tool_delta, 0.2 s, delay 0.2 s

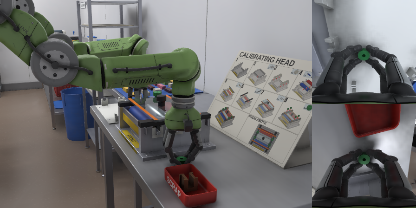R 69 376 790, 0 100 0, -99 0 -11, 8, tips 19 -11 147, 18 13 146, -18 12 147, -18 -11 147. L -75 370 1252, 0 100 0, -43 0 90, 7, tips 18 11 146, 18 -12 146, -18 -12 146, -18 12 147. Base. Camera 381, 0 27 96, 100 0 0

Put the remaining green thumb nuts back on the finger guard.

R499500499500500500492t500509496i500487495m500487494r500514494 L500501499500500500493t500490495i500514494m500514494r500486493 B500500500
